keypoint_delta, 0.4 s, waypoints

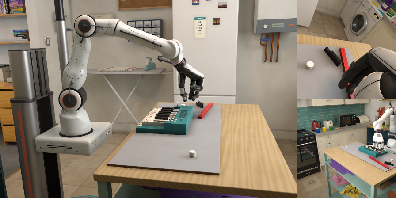R 200 336 1461, -2 100 0, 83 2 56, 24, tips 21 44 177, 34 89 178, 9 89 178, -14 57 93, -31 55 85. Base. Camera 434, -1 22 97, 100 3 0

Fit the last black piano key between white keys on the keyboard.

R581520620494500512515499485t500499500i500501500m500500500r500500500l500500500 B500500500
